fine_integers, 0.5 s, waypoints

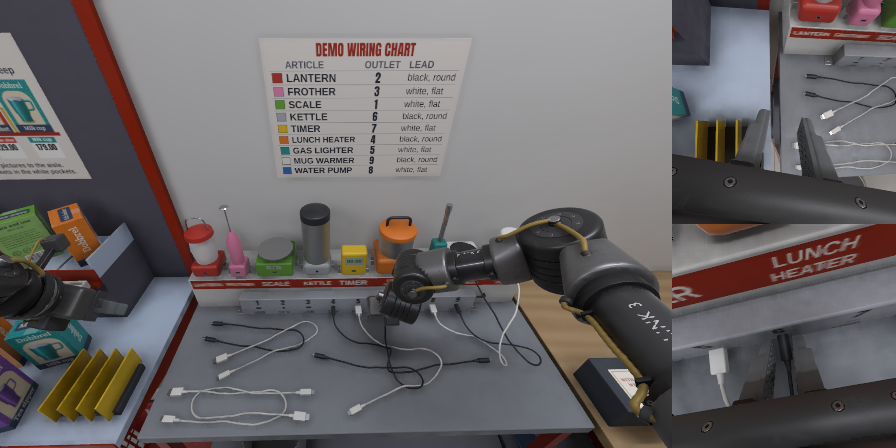R 630 -163 42, 56 -2 -83, -3 -100 1, 19. L 505 406 247, 50 -13 -86, -25 -97 0, 30. Base. Head -3 36. Camera 139 -5 694, 81 -4 -59, -5 -100 0
62950,-16262,4161,29902,-430,9085,1873,50513,40622,24680,29412,-3653,8156,2962,0,0,0,-522,6277

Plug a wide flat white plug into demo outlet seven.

61476,-16293,6330,29844,-364,9370,2123,50408,40682,24680,29410,-3653,8168,2962,-29,0,-6,-524,6278
